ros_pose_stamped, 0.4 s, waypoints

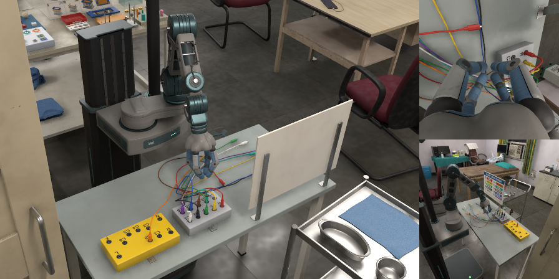R 455 28 87, 34 -10 -94, 43 -87 25, 17, tips 0 -18 159, 18 0 158, 0 17 158, -18 0 158. Base. Camera 1520 -892 1289, -60 53 -60, 63 77 5
pose: {position: {x: 0.4552, y: 0.0275, z: 0.0867}, orientation: {x: 0.955, y: 0.238, z: 0.153, w: 0.091}}
gripper: {position: 0.0165}
thumb: {thumb_x: 0.0000, thumb_y: -0.0182, thumb_z: 0.1586}
index: {index_x: 0.0180, index_y: 0.0000, index_z: 0.1578}
middle: {middle_x: 0.0000, middle_y: 0.0173, middle_z: 0.1577}
ring: {ring_x: -0.0179, ring_y: 0.0000, ring_z: 0.1576}
base: {forward: 0.0000, left: 0.0000, turn_left: 0.000}

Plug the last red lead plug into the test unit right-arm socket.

pose: {position: {x: 0.4535, y: 0.0341, z: 0.0971}, orientation: {x: 0.955, y: 0.238, z: 0.151, w: 0.090}}
gripper: {position: 0.0288}
thumb: {thumb_x: 0.0000, thumb_y: -0.0242, thumb_z: 0.1574}
index: {index_x: 0.0245, index_y: 0.0000, index_z: 0.1570}
middle: {middle_x: 0.0000, middle_y: 0.0237, middle_z: 0.1576}
ring: {ring_x: -0.0244, ring_y: 0.0000, ring_z: 0.1573}
